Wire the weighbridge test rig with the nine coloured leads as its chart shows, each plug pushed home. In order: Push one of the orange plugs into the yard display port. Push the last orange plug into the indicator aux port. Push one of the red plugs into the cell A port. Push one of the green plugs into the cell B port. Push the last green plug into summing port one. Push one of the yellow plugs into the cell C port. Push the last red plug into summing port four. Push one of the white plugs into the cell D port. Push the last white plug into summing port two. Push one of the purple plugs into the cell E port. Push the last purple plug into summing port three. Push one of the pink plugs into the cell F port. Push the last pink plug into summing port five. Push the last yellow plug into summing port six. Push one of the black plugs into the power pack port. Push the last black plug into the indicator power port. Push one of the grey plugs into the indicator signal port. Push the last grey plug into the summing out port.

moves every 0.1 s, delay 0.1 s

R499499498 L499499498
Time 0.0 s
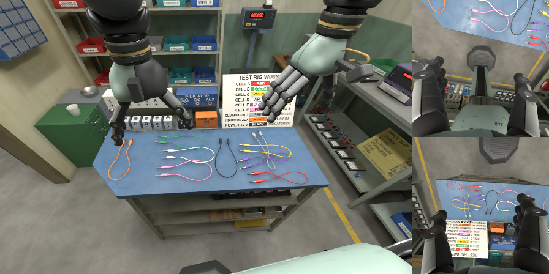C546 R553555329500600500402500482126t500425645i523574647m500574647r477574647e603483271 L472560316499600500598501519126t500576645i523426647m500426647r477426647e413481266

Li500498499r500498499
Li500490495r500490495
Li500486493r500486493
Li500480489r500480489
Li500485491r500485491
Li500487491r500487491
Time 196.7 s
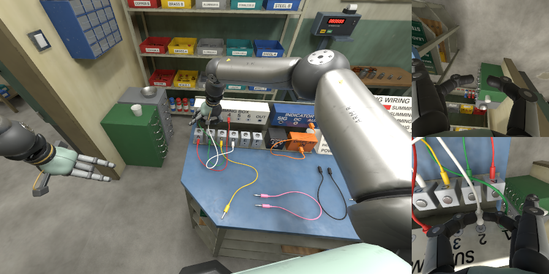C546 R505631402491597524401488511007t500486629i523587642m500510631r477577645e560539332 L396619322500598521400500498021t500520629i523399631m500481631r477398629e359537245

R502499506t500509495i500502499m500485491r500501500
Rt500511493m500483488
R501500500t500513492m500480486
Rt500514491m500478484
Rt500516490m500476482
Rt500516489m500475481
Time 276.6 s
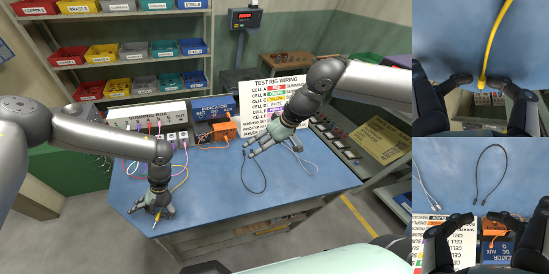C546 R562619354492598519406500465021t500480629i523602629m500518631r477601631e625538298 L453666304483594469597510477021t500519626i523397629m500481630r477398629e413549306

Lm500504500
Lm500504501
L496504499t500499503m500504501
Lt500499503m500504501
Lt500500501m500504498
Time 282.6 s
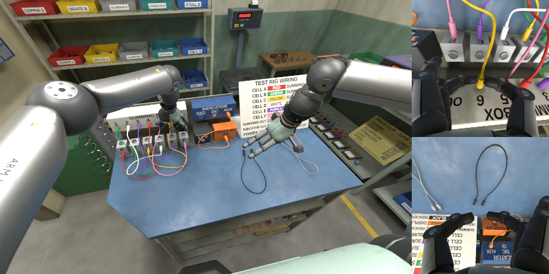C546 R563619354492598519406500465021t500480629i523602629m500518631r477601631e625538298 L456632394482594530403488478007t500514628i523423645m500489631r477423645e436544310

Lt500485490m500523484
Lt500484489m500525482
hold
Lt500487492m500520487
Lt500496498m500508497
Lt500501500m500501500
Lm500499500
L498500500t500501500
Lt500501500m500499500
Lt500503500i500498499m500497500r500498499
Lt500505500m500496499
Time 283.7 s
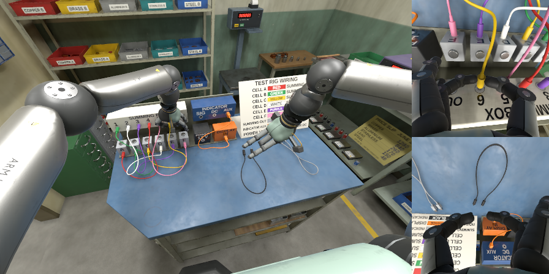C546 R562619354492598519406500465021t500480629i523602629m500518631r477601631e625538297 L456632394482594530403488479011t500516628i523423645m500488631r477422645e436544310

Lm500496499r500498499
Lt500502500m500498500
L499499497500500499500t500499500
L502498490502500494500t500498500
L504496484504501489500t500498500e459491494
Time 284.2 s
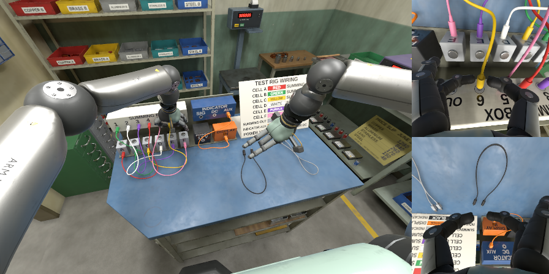C546 R563619354492598519406500465021t500480629i523602629m500518631r477601631e625538297 L456632394483594530403489479019t500520627i523421644m500484631r477421644e435544310

L502495487503501491500t500499501i500490495m500499500r500490494e469494494
Li500484491r500486492
Lr500486492
Li500488492r500489493
Li500491493r500490493
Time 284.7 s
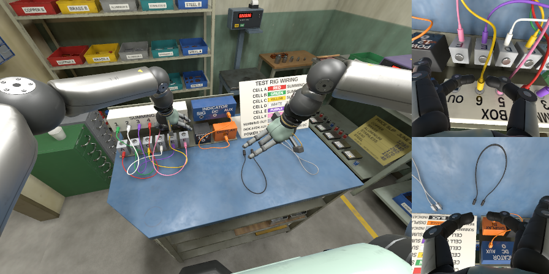C546 R563619354492598519406500465021t500480629i523602629m500518631r477601631e626538297 L458631390493594534402500480018t500518628i523408637m500483631r477408637e423541308

Li500493494r500493494
Lm500501499r500495496
L498499498i500497498
L498499498
hold
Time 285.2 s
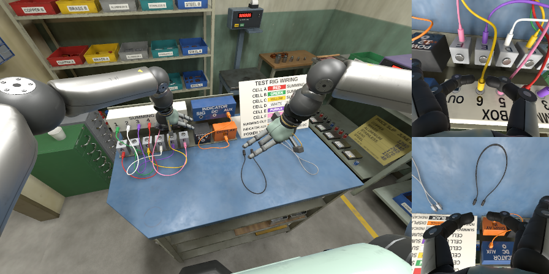C546 R563619354492598519406500465021t500480629i523602629m500518631r477601631e625538297 L458631390493594533402500480017t500518628i523398629m500483631r477398629e422541308

L499499498
hold
hold
Lt500499500m500501500
Lt500495500m500505500
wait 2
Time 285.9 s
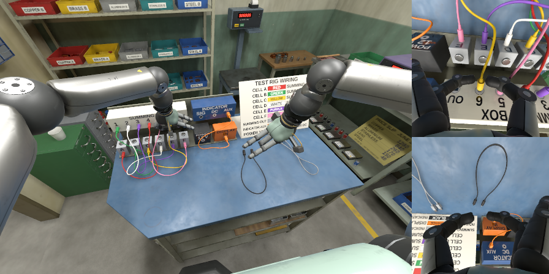C546 R563619354492598519406500465021t500480629i523602629m500518631r477601631e625538297 L458631390493594533402500479015t500517628i523397629m500485630r477398629e422541307

Lt500499500m500503499
Lt500495497i500503502m500510494r500502502
Lt500499500i500501500m500501500r500500499
Lt500497499i500501501m500504499r500501500
L499499499t500501501i500498498m500495503r500498498
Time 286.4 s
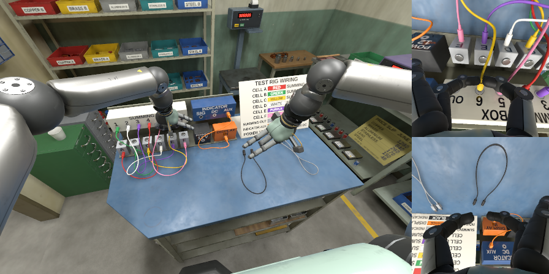C546 R563619354492598519406500465021t500480629i523602629m500518631r477601631e625538297 L458631390493594533402500479001t500512627i523400631m500493627r477399631e422541307

L499500503t500501501r500498498
L498500507t500501501r500498498
L497500510r500496496
L497498513r500496496
L496498515t500501502r500496496
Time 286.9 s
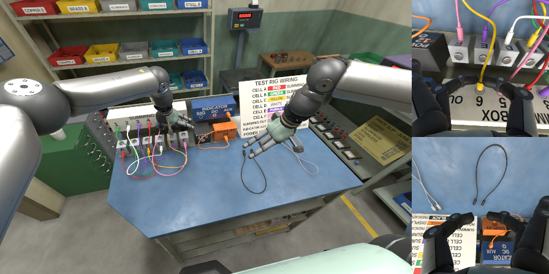C546 R563619354492598519406500465021t500480629i523602629m500518631r477601631e625538298 L458631392493594533402500480006t500512627i523398629m500489630r477402633e424542309

L496500514
L497500509
Lt500501503
L498499504
L499498500t500500504r500496496
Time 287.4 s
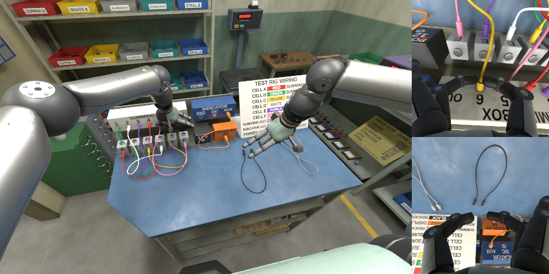C546 R563619355492598519406500465021t500480629i523602629m500518631r477601631e625538299 L457631396493594533402500479006t500513627i523398629m500489630r477402633e427544310

L499499499
hold
hold
L500499501501500500500t500501502r500496496
hold
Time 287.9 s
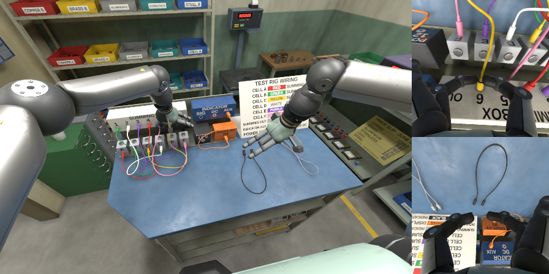C546 R563619354492598519406500465021t500480629i523602629m500518631r477601631e625538298 L457631394493594533402500479006t500512630i523398629m500489630r477403634e426543309

hold
L500497499t500503501m500498500
L500494496t500507501m500495501r500496497
L501486490t500510500m500493500
L502479483t500507499
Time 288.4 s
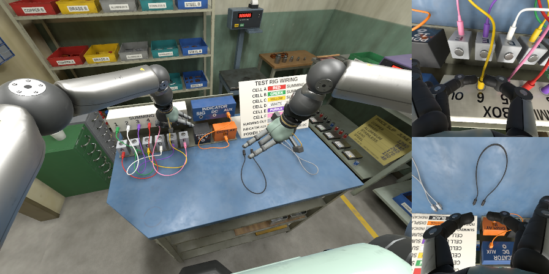C546 R563619354492598519406500465021t500480629i523602629m500518631r477601631e625538297 L457630394493594534402500479010t500515631i523398629m500487630r477403634e425542308

R499498497 L507475473500501499500t500503498m500497500r500496496
L512475465500503499500e483481492
L520484460499505497500t500499499r500496497e483486492
L527496458499508496500r500498498e485495494
L533504458499510495500r500496496
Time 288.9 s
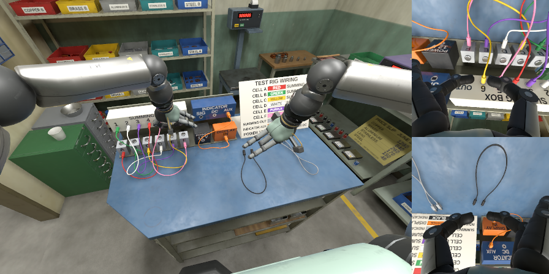C546 R563619354492598519406500465021t500480629i523602629m500518631r477601631e625538297 L464619379496594534401502483021t500521629i523398629m500482631r477401632e415533304

L536508458499512494500r500498498
L534509458500512494500
L533508460500511494500
L528507465500509495500
L523506471501507496500e500504501
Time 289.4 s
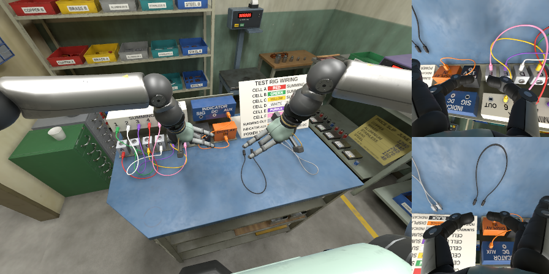C546 R563619354492598519406499465021t500480629i523602629m500518631r477601631e625538297 L483623357513594533401512504021t500520629i523398629m500482631r477397629e409536303

L513503483501504497500
L504500494500502499500
hold
hold
hold
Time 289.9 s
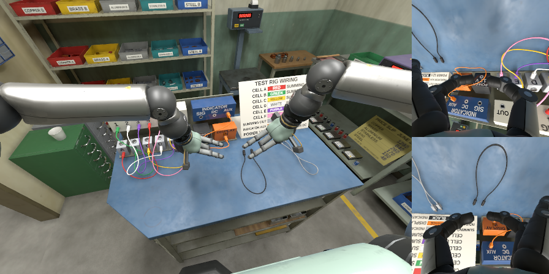C546 R563619354492598519406500465021t500480629i523602629m500518631r477601631e625538297 L489625350518593533402516511021t500520629i523398629m500482631r477397629e409537303

hold
L500500499
hold
hold
hold
B500496500
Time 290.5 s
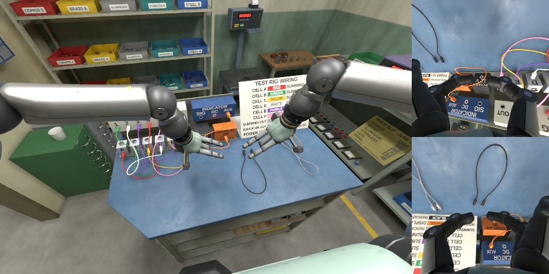C546 R563619354492598519406500465021t500480629i523602629m500518631r477601631e625538297 L490626350518593533402516511021t500520629i523398629m500482631r477397629e409537303

B501486501
L501499499 B502473502
B503461503
B504452504
B505448504
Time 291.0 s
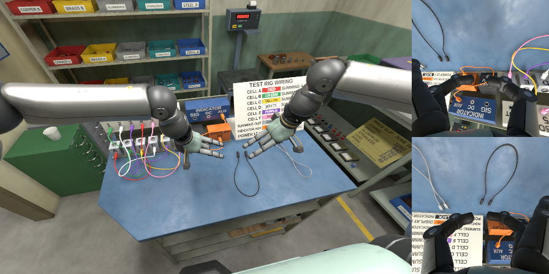C546 R563619354493598519406500465021t500480629i523602629m500518631r477601631e624538297 L490626350519593533402516511021t500520629i523398629m500482631r477397629e408537303

B505449504
B504454504
B503465503
R495497497501500499500 B502478502
hold
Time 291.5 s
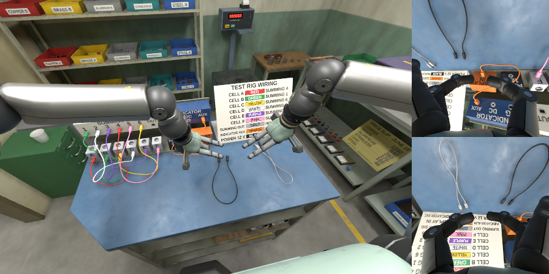C546 R561620354492598519406499465021t500480629i523602629m500518631r477601631e622538296 L488626349518593532402515511021t500520629i523398629m500482631r477397629e406537302

hold
hold
hold
hold
hold
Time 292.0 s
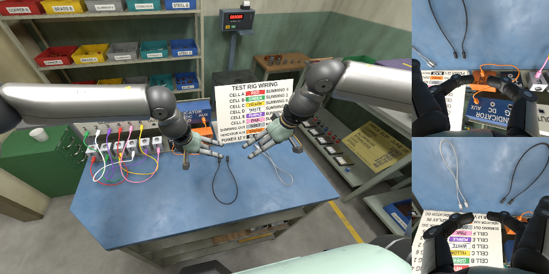C546 R563619354493598520406500465021t500480629i523602629m500518631r477601631e626538298 L490626350519593533402516511021t500520629i523398629m500482631r477397629e410537303

hold
hold
hold
hold
L507508503t500502500m500498500
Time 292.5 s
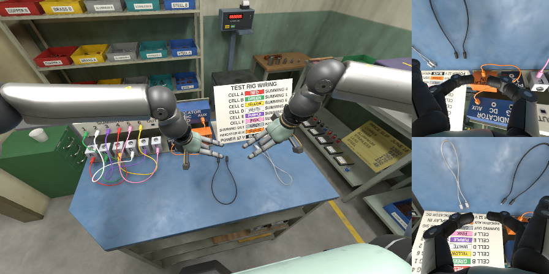C546 R563619354493598520406500465021t500480629i523602629m500518631r477601631e625538297 L490626350519593533402516511021t500520629i523398629m500482631r477397629e409537303

L516517508
L521524511
L523527513
L524529514
L525530515
